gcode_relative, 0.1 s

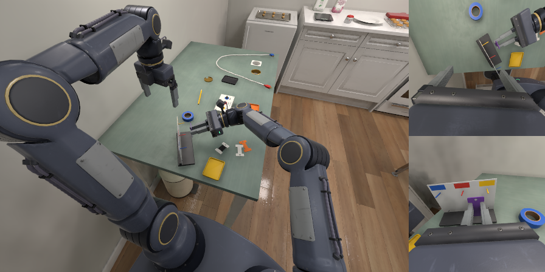R 432 309 77, -58 76 -30, 79 61 0, 16. L 377 394 254, 0 0 -100, 0 -100 0, 110. Camera 40 39 620, 55 30 -78, 48 -88 0

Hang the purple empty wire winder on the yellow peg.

T1 G91 G1 X5.0 Y7.3 Z-0.7 A0.0 B0.0 C0.0 S9.6
